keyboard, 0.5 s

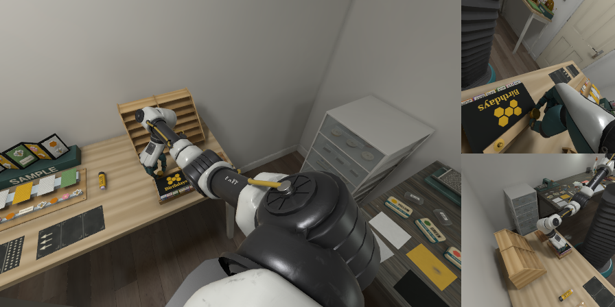R -285 630 464, 1 100 0, -56 0 -83, 11, tips 15 28 125, 15 65 126, 6 43 74, -10 40 66, -21 39 60. Base. Head -55 48. Camera 710, 0 74 67, 100 0 0

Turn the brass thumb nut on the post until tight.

> e36 x11 thumb 3 17 -6 index 3 -16 -6 middle 0 0 -3 ring 0 0 -3 little 1 1 -4
